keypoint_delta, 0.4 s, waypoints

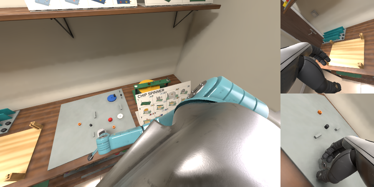R -238 677 201, -1 100 0, -54 0 84, 34, tips 15 23 125, 24 71 125, 6 72 125. L -558 240 -122, 0 100 0, 89 0 -45, 60, tips 15 -9 125, 23 -84 126, 7 -85 126. Base. Head -49 48. Camera 703, 0 74 67, 100 0 0

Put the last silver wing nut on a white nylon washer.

R499501500497499510509500491t500507500i500495500m500494500 L500500500503500497496500503t500500500i500500500m500500500 B500500500 E501500
